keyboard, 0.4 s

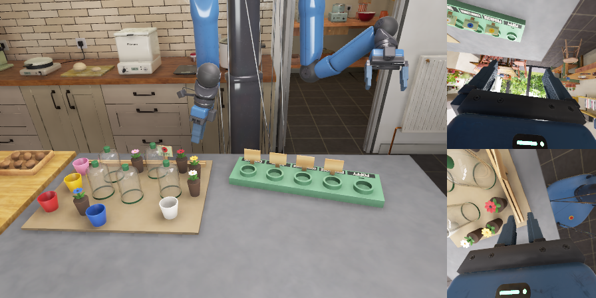R -110 482 930, -24 97 -1, 28 8 96, 26. L 513 326 947, -18 67 -72, 97 0 -24, 94. Base. Camera 1487, -2 50 87, 100 4 0

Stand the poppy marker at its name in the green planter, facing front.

R> a80 f1 w20 i4 l1
